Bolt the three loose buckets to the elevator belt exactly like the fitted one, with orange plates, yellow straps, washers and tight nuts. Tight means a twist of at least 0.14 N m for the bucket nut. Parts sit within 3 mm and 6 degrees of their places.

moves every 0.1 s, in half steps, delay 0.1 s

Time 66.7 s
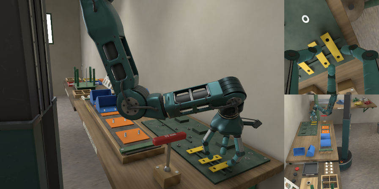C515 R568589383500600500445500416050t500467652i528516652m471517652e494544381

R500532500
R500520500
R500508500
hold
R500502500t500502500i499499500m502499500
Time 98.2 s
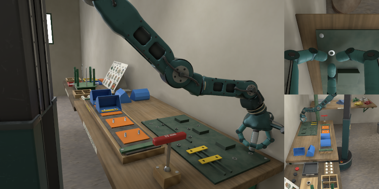C515 R608594407500600500400500505021t500481637i516509636m484509636e527522397

R500526500
R500514500
R500506500
hold
hold
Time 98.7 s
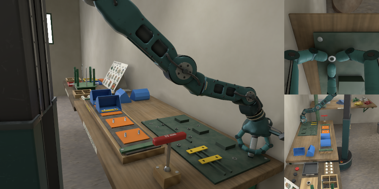C515 R608600407500600500400500505021t500481636i516509636m484509636e529519398

Rt500502500i498499500m502499500
Rt500505500i496498500m504498500
hold
Rt500504501i496498501m504498501
Rt500504501i496498501m504498501
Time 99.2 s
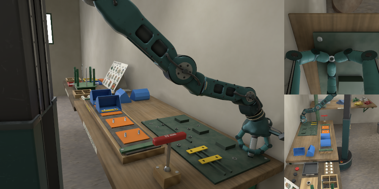C515 R608600407500600500400500505013t500486636i513507636m487507636e529519398

Rt500504500i496498500m504498500
Rt500500499i499499499m501499499
Rt500501498i497498497m503498497
hold
hold
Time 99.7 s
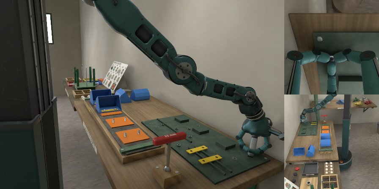C515 R608600407500600500400500505010t500487636i512507636m488507636e529519398

R500496500
R498486500
R498472502500502500500
R489460504500506500500
R469452511500516500500
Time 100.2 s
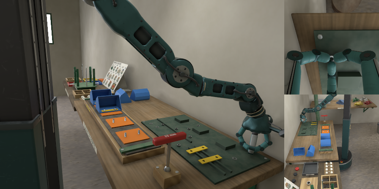C515 R607596407500600500400500506010t500487636i512507636m488507636e527522397

R447448517500526500500
R428456520500534500500
R419468524500540502500
R416480528500542502500
R416488528500544502500
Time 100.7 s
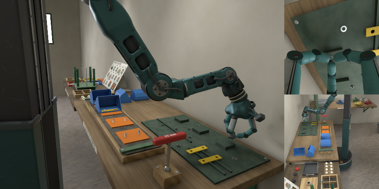C515 R588584413501600500407501538010t500487636i512507636m488507636e508536401

R412496527500544502500
R412502527500544502500
R414512526500544502500
R416520526500544502500
R422534525500540502500
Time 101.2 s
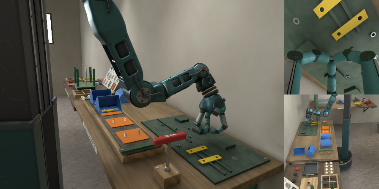C515 R566585419501600500428500569010t500487636i512507636m488507636e497541403

R432546521500534502500
R454548512500522502500
R478544507500512502500
R493532505
R500520502i498499499m502499499
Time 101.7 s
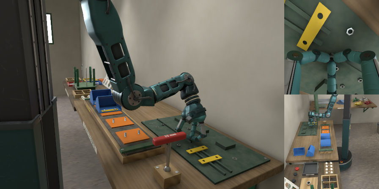C515 R553596424500600500445500584010t500487636i512507636m488507636e489544403

Rt500501500i499500500m501500500
R500502498t500499500i501500500m499500500
Rt500498500i501501500m499501500
Rt500497500i502501500m498501500
Rt500497500i503502500m497502500
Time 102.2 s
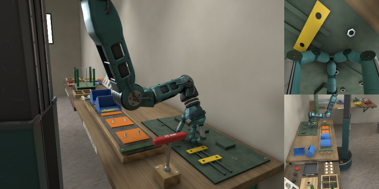C515 R553598424500600500445500584012t500485636i512507637m488507636e488544403

hold
hold
hold
R500502500
Rt500503500i497499500m502499500
R500502500t500506500i496497500m504497500
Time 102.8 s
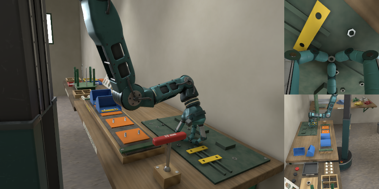C515 R553598423500600500445500584018t500483636i515509637m485509636e488544403

hold
Rt500505500i495497500m502499500
Rt500500499i498499498m502499498
Rt500501498i497498497m503498497
hold
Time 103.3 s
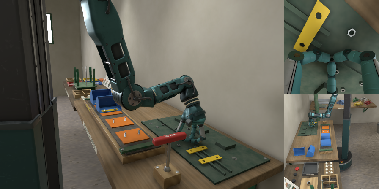C515 R554598424500600500445500584010t500488636i511507637m487508637e489544403

Ri499499499
hold
hold
R500494500
R498488500
R498488500
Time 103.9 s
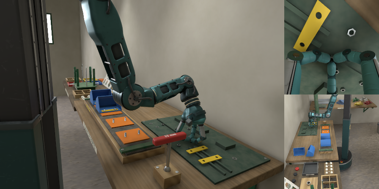C515 R553597424500600500445500584010t500488636i511506636m487507636e489544403

hold
hold
R502500500
hold
hold
R500494500
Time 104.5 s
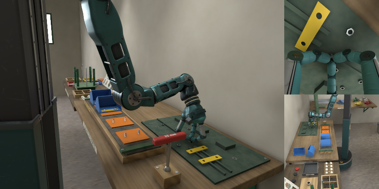C515 R553596424500600500445500584010t500488636i511506636m487507636e489544403

R500482500e500482500
R500468500e500464500
R500460500e500456500
R500464500e500462500
R500476500e500476500
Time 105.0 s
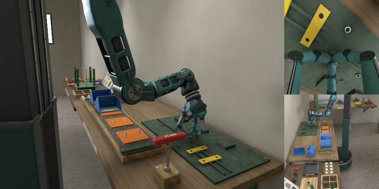C515 R554589424500600500445500584010t500488636i511506636m487507636e489536403

hold
R500500500
hold
hold
R491498504502496500500
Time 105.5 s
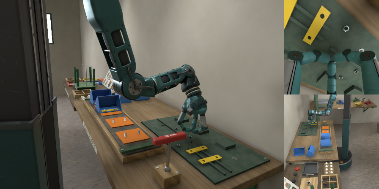C515 R554587424500600500445500584010t500488636i511506636m487507636e489535403

R479496510503488503500
R461494518507476506500
R442492528511466507500
R422488538514456509500
R410486543518448512500
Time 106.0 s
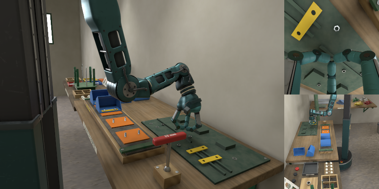C515 R545586428496600505432494573010t500488636i511506636m487507636e482537400

R403486546520444513500
R403488550520442513500
R402490552520440513500
R402490552519442515500
R402490552519442515500
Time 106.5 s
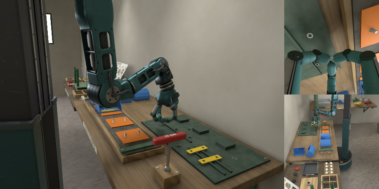C515 R516582442478596516405475521010t500488636i511506636m488507636e468540391

R402490553519442515500
R404492554519444515500
R403494556521444515500
R403496558522444513500
R401496557520444513500
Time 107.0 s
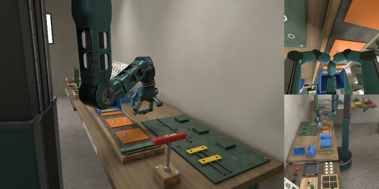C515 R492580456460590515411465471010t500488636i511506636m488507636e465540388

R402498560519444515500
R404502562517446514500
R405506565518448512500
R410512563518450512500
R425518559514460511500
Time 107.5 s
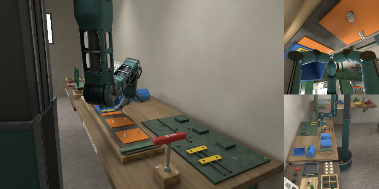C515 R462580473444583503447467422010t500488636i511506636m488507636e467539397

R443520551510472509500
R465520535507484506500
R483516521
R493508511
hold
